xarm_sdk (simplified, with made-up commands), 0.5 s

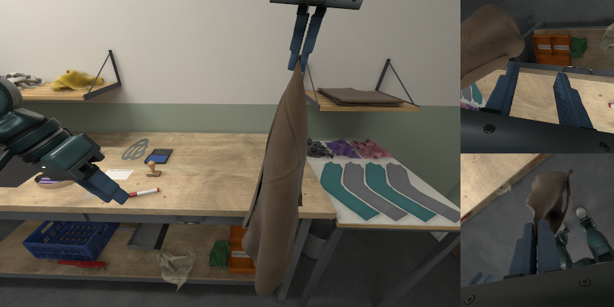R 456 -110 1176, 20 4 -98, -40 -91 -11, 4. L 373 216 962, 11 -42 -90, 41 84 -34, 40. Base. Head 0 32. Camera 119 0 1209, 85 0 -52, 0 -100 0
right.set_servo_cartesian([456.2, -110.2, 1176.1, -173.3, -9.6, -24.6])
right.set_gripper_position(31)
left.set_servo_cartesian([372.9, 215.6, 961.6, -159.0, 15.6, 160.0])
left.set_gripper_position(306)
base.move(0.0, 0.0, 0.0)
head.move(0.0, 31.6)

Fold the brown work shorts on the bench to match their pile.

right.set_servo_cartesian([454.6, -106.7, 1168.8, -177.5, -9.0, -9.6])
right.set_gripper_position(47)
left.set_servo_cartesian([373.4, 220.8, 946.9, -154.7, 12.1, 161.4])
base.move(0.2, 0.0, 0.0)
